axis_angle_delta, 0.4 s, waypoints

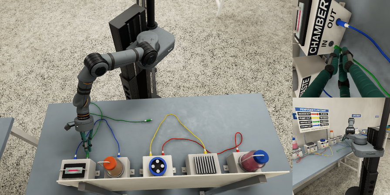R 194 -682 58, 46 -53 -72, -88 -37 -29, 10. Base. Camera 668 -635 1122, -37 35 -86, 74 67 -5

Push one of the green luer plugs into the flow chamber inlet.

position: 0.3 -0.3 0.0; rotation: 0.62 -0.41 0.67 0.6; gripper: 0.0
base: 0.0 0.0 0.0
